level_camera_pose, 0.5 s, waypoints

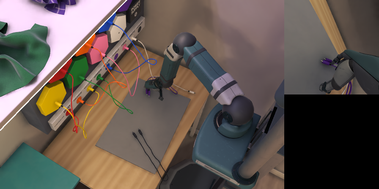R 93 1449 997, 27 93 25, -89 14 44, 49, tips 15 3 124, 15 90 125, 6 44 74. Base. Camera 1493, 1 83 55, 100 -1 0
R523862499527593525411514544049t500500500i500500500m500500500 B500500500

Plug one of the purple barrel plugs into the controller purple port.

R522865499526593525411514543049t501500500
